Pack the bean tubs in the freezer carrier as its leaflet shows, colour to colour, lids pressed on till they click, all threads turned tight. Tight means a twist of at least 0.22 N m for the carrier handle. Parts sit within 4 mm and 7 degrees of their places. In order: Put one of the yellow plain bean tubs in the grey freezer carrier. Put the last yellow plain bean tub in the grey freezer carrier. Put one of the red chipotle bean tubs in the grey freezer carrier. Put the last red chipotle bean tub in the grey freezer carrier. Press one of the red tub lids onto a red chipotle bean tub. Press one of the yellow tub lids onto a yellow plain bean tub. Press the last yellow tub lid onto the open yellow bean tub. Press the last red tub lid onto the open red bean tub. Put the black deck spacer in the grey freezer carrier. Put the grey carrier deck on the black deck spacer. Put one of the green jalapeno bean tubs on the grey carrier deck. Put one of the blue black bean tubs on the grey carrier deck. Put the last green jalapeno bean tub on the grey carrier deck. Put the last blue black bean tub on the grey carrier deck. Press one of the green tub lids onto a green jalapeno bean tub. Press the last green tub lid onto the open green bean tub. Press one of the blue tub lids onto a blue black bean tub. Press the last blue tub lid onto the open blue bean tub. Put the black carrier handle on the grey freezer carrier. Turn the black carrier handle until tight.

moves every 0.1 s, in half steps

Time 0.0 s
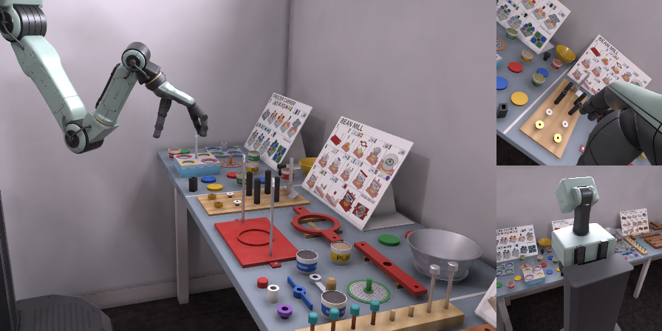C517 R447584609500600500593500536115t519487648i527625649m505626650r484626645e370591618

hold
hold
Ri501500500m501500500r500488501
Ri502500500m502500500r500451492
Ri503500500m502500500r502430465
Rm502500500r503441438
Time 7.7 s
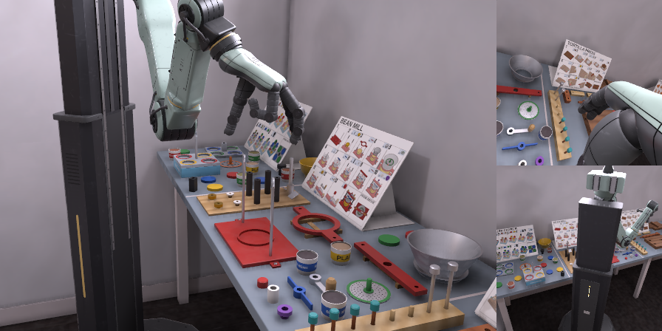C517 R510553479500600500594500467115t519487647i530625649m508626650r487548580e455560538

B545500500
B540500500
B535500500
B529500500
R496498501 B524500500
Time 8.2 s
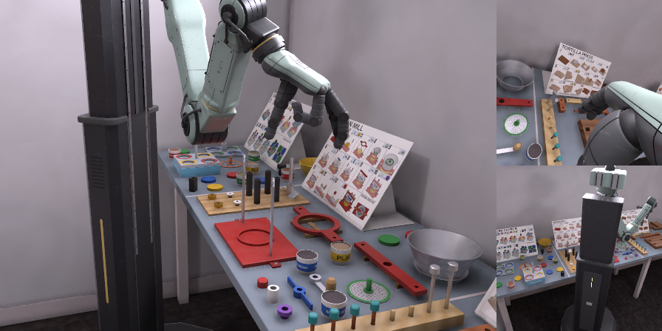C517 R529553473500600500594500467115t519487647i530625649m508626650r487548580e475560531

B518500500
B512500500
hold
B501500503
B500500511
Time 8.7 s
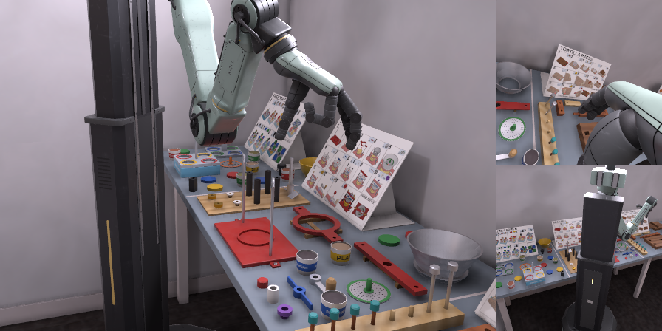C517 R533553472500600500595500467115t519487647i530625649m508626650r487548580e480560529

B500500520
B500500529
R505500502 B500500537
B500500545
B500500551
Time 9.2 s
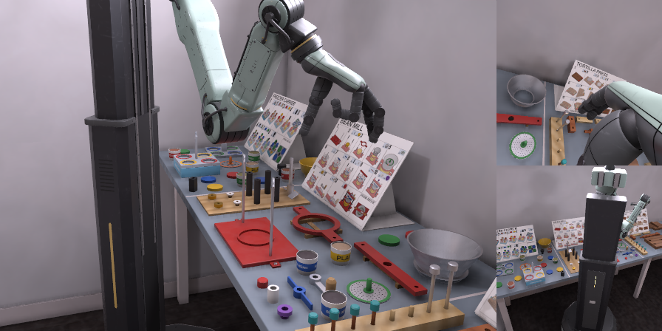C517 R548553486500600500598500481115t519487647i530625649m508626650r487548580e487560534

B500500556
R501500502 B500500560
B500500563
B500500564
B500500565
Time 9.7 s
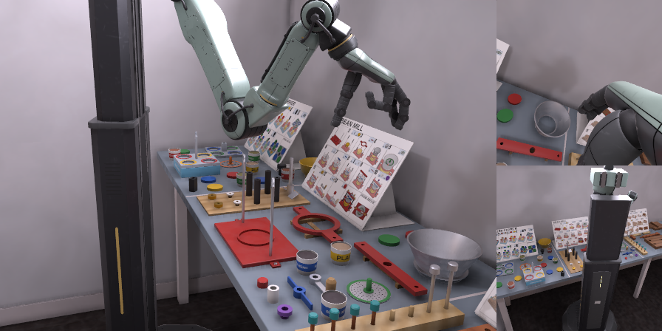C517 R569553515500600500600500504115t519487647i530625649m508626650r487548580e498560547

B500500563
R500500500 B500500561
B500500556
B500500551
B500500545
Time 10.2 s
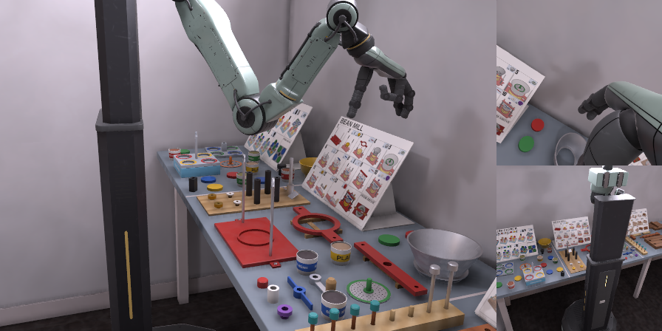C517 R582553544500600500597500526115t519487647i530625649m508626650r487548580e506560561

B500500538
R499500498 B500500529
B500500520
R499500498 B500500511
R499498496
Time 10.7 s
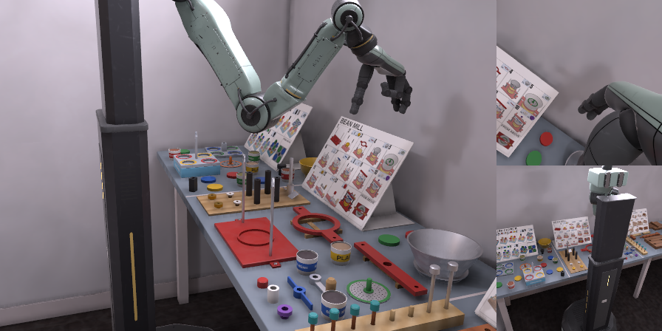C517 R585553556500600500594500534115t519487647i530625649m508626650r487548580e508560568

hold
hold
hold
hold
R499514496500496500500t500503501i500494501m500497500
R495530493500490500500t500506501i500491501m500493500
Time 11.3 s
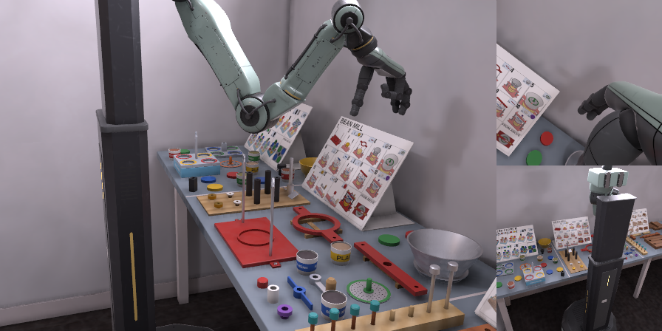C517 R585555555500600500593500536115t520488648i530621650m508624650r487548580e507560567

R494542489500486500500t500509501i500489500m500491500
R493552486500484500500t500510500i500491500m500490500
R490562484500482500500i500496500m500495500
R487566481500480500500t500504500i500498500m500495500
R484570480500478500500t500504501i500498500m500498500
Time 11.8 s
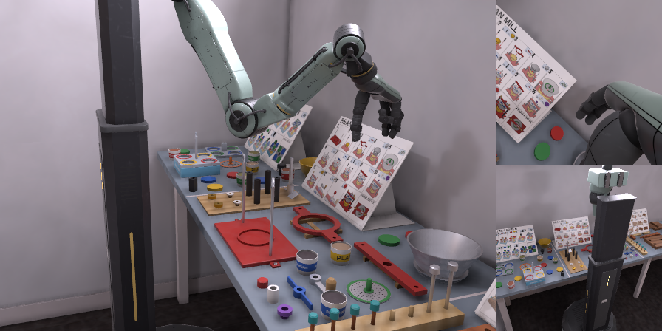C517 R582571551500600500586500551092t520500649i530610650m508613650r487548580e501564568

R484570478500478500500t500516501i500492500m500492500r500501498
R484572478500478500500t500502500i501500500m500498500r500501500
R481572477500478500500t500507500i500496500m500495500r500500499
R478570476499478498500t500493499i500504500m500502500r500499501
R478570474499478498500
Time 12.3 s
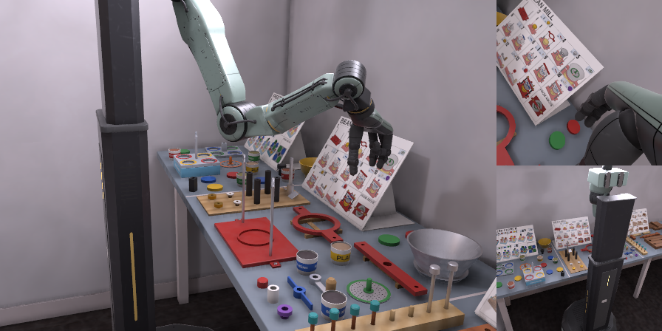C517 R577591544500600500573499569082t520506649i530608650m508608650r486548579e495566567

R475570473498478501500r500500501
R475570471498478501500
R474570469500480500500
R472570470500480500500
R472570470498478501500
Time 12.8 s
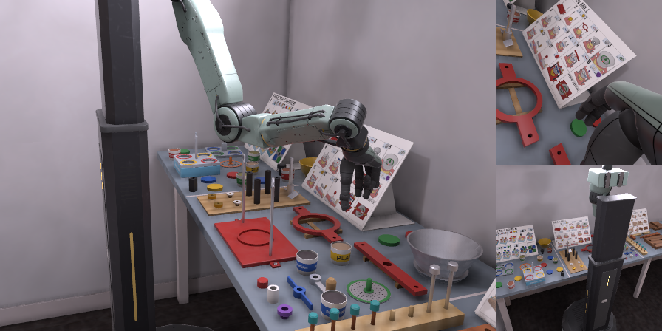C517 R569611536500600501557499582088t520503649i531610650m508610650r486548580e492566564

R469568469498478501500
R470564470498480501500
R473558473500482500500
R478546476500486500500
R482534481498490501500
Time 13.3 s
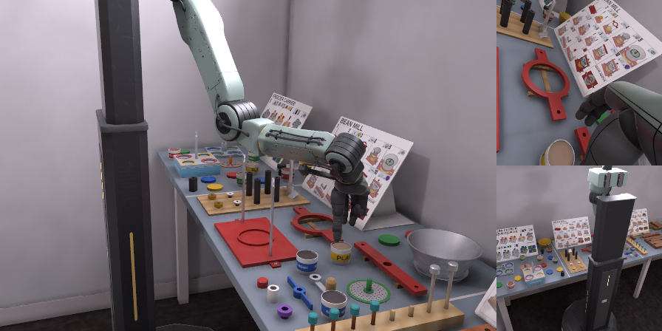C517 R562626529500600501542499591088t520503649i531610650m508610650r486548580e493564559

R490518491498494501500
R497504499
R500500500
hold
R500502500t500503500i500499500m500498500
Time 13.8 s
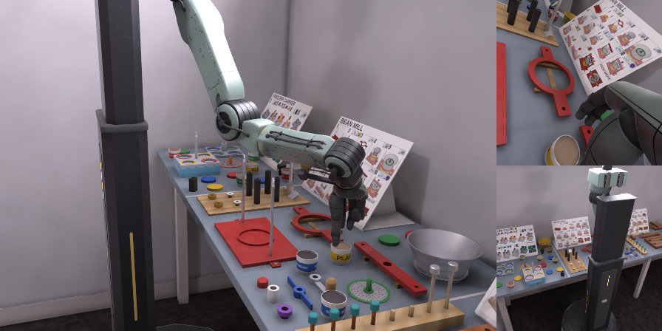C517 R561628528500600500540500592088t520503649i531610650m508610650r486548580e494563558

R500518500t500506500i500496500m500495500
R502538499t500509500i500492500m500492500
R504544499t500511500i500490500m500490500
R503542501t500511500i500490500m500489500
R501536502t500511500i500490500m500489500
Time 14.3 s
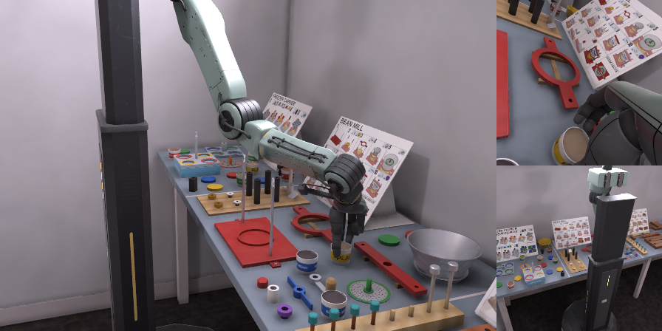C517 R562638528499600500540500592061t520517649i530597650m508596650r486548580e495562557

R500526500t500509500i500489500m500489500
R500512500t500509500i500489500m500489500
Rt500509500i500489500m500489500
Rt500499500i500499500m500499500
Rt500505499i500499499m500499498r500500498
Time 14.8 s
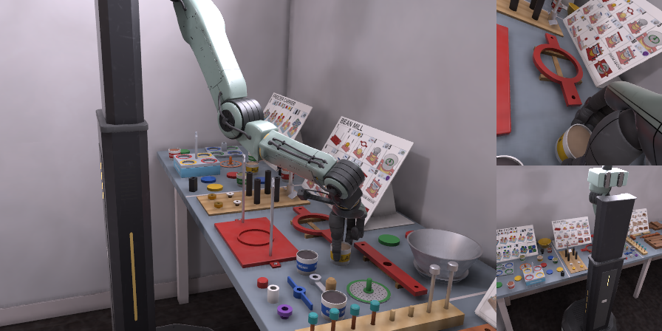C517 R562641528500600500540500591046t520522649i531587651m508587651r486548580e496562556

Rt500511498i499498499m500497498r500500496
R500498500t501512498i499496499m500495498
R500482500t501513498i499493499m500492499r500500496
R500464500m500492498r500500497
R501446504i500493499r500500497
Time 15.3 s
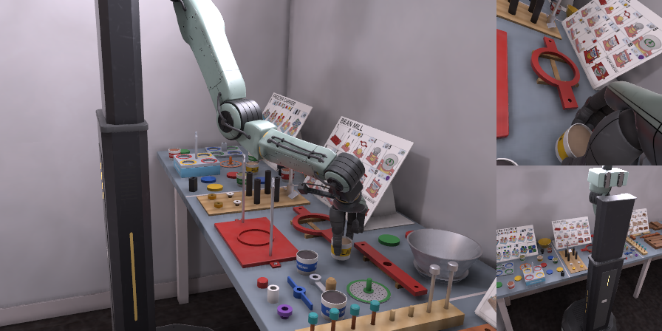C517 R562635528500600500540500591044t520524649i530586650m508587650r487548574e495563557

R503432508500500500500r500501497
R511418517
R517412528500502500500t500513498r500501497
R525418546501504502500
R531428563503504501500r500501497
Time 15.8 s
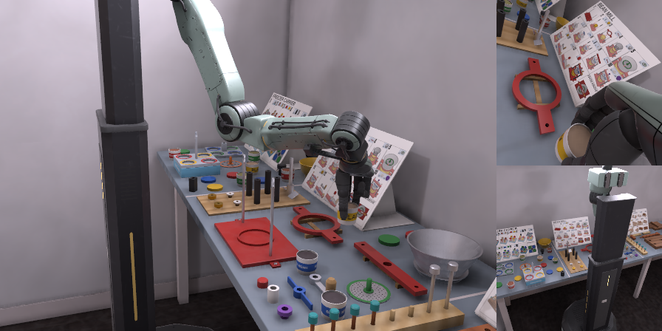C517 R567613536500600499542501591044t520524649i531586650m508587650r486550570e494565562

R536446576503504501500
R540462586502506499500
R538478593500506500500r500501499
R533490597500506500500
R528496601502506499500
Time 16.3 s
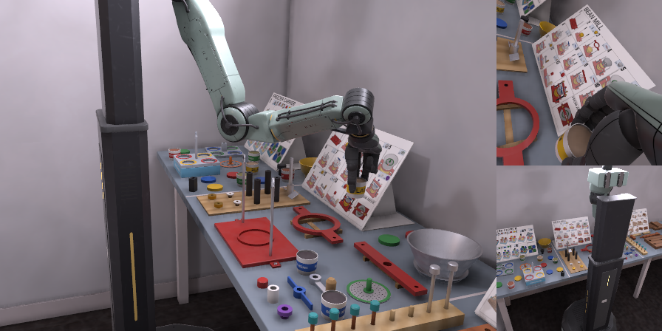C517 R576606561500600499547501588044t520524649i531586650m508587650r486551567e494568572

R524500602502506499500
R522500601502506499500
R516500603502506499500
R512500602502508499500
R505500602501508497500
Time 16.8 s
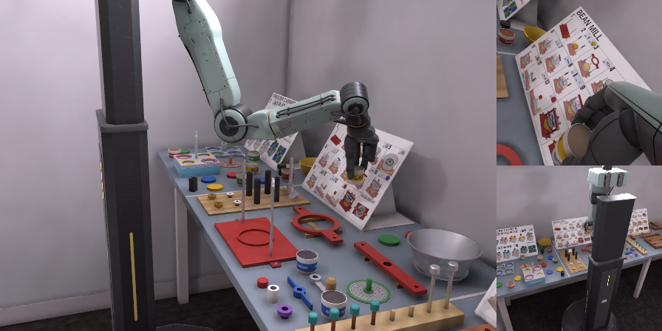C517 R581606589499600499553501585044t520524649i531586650m508587650r486551567e491571583

R501500604501508497500
R497500603502508499500
R491500603502506499500
R488500602501506497500
R482500602502508499500
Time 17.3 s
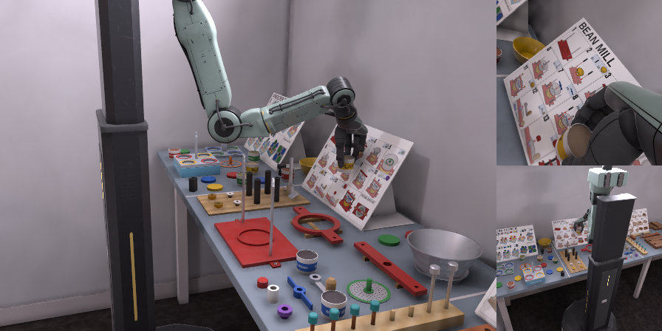C517 R579606618500600499558501581044t520524649i531586650m508587650r486551567e484573593

R477500602502508499500
R472500599502508499500
R467498597502508499500
R463500597502508499500
R459500593502508499500
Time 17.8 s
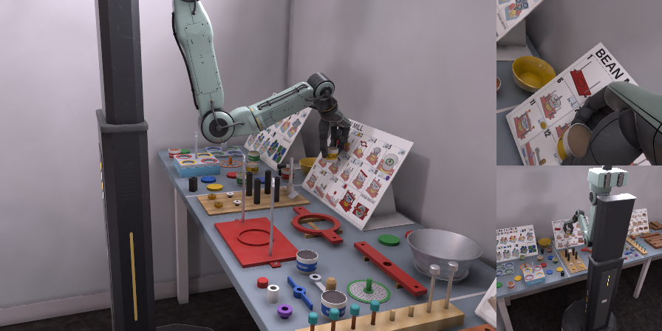C517 R570606645499600499565501576044t520524649i531586650m508587650r486551567e477575598

R452500592502508499500
R449498589502510499500
R444498586502510499500
R440500586502508499500
R436500583502508499500
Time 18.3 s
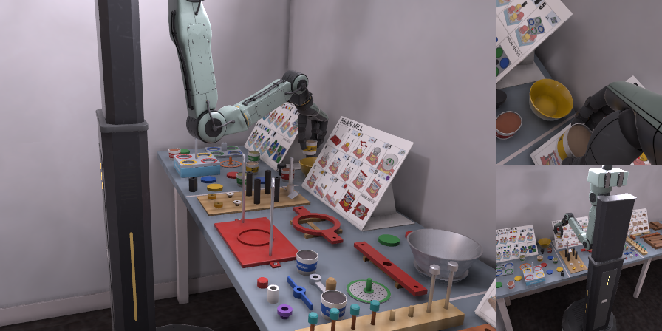C517 R555606669500600499572501570044t520524649i531586650m508587650r486551567e469576601

R434500577502510499500
R428500573500510500500
R425498570501508502500
R422498567503508501500
R419500563503510501500
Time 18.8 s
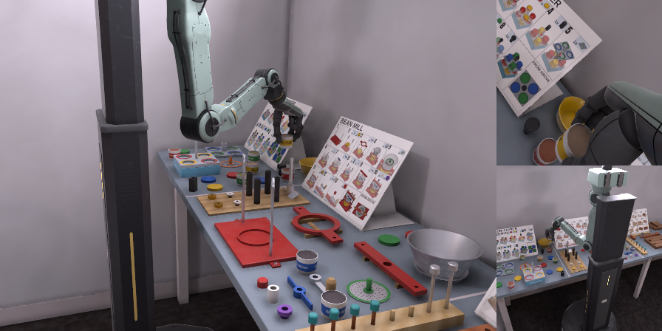C517 R535606689500600500578500563044t520524649i531586650m508587650r486551567e465576602

R415500559501510502500
R413500555501510502500
R410500550500508500500
R408498546500508500500
R406498540501510502500
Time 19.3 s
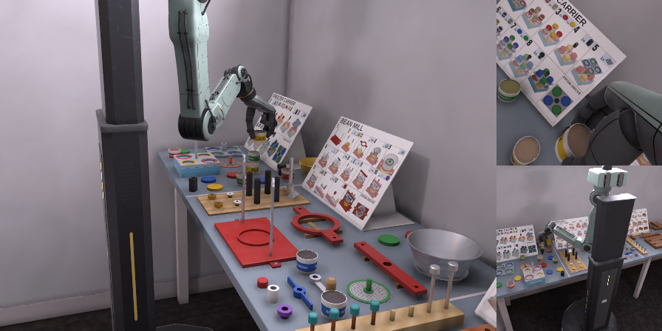C517 R510606703501600500584500555044t520524649i531586650m508587650r486551567e462576605

R404500535501510502500
R401500527501508502500
R399500522501508502500
R398500518499508503500
R398500512499508503500
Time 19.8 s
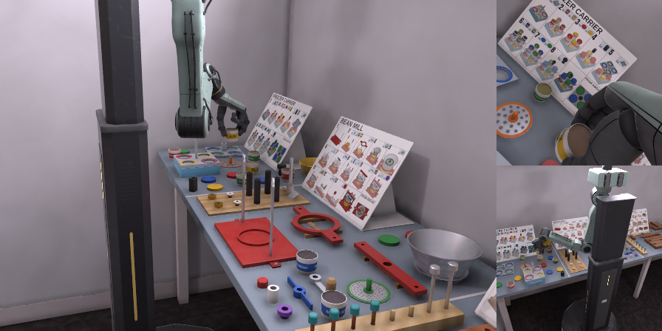C517 R482606710501600500588499547044t520524649i531586650m508587650r486551567e458576609

R398500505499508503500
R397500499499508503500
R398502494499508503500
R399506490499508503500
R407522483499508503500
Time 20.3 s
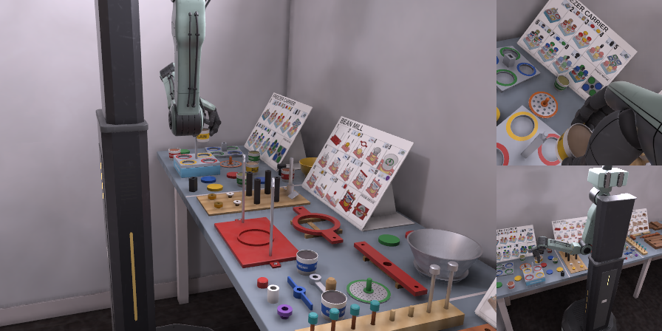C517 R454607708501600501592499539044t520524649i531586650m508587650r486551567e452575613

R417542481499506503500t501513498i499494499
R441558485499504503500
R466566489
R485560493
R495546498
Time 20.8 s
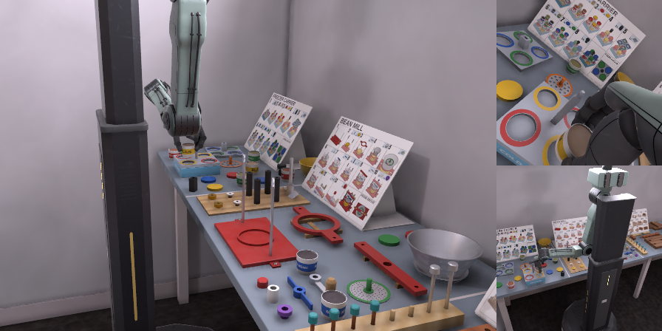C517 R442622705500600500593500537044t520524649i531586650m508587650r486551567e450575612

R500524500
hold
R499500498500500500500
hold
R500502500
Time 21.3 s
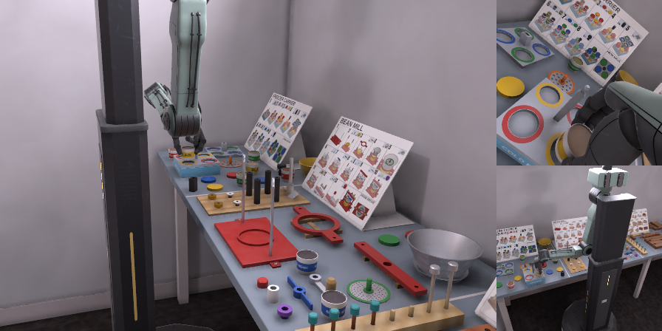C517 R442624705500600500593500537044t520524649i531586650m508587650r486551567e450575612

R500512500498500501500
R502524499
R502526499
R502520499
R500510500
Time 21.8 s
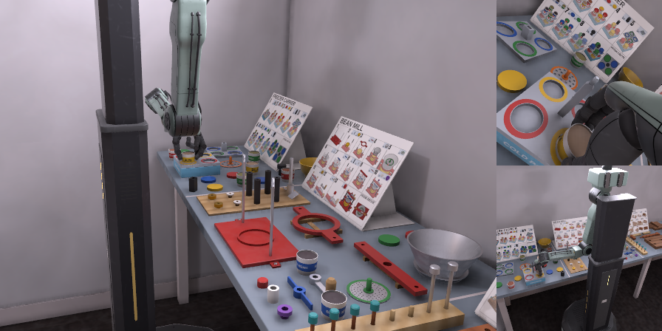C517 R442630705500600499593501537044t520524649i531586650m508587650r486551567e450575612

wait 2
Rt500507499i500497499m500497499
R500500500t499500500i500499500m500499500
Rt500499500i500501500m500501500
hold
Rt500499500i500501500m500501500
R500496500i500502500m500501500
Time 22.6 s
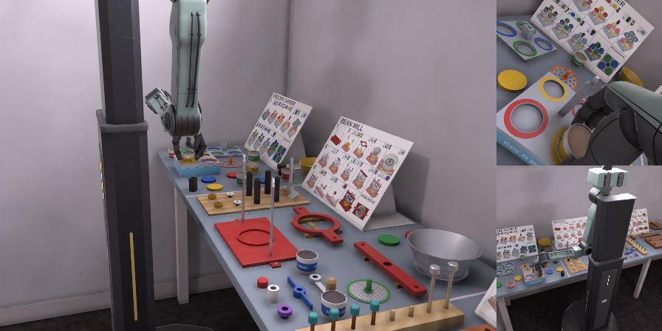C517 R442630705500600499593501537047t520522649i531588650m508588650r486551567e450575612

R500486500t500495500i500505500m500505500r500500501
R502474499t500493500i500509500m500508500r500498506
R509462501t500491500i500511500m500510500r500499506
R522456503t500490500i500511500m500511500r500499506
R549466506500498500500t500489500i500511500m500511500r500499506
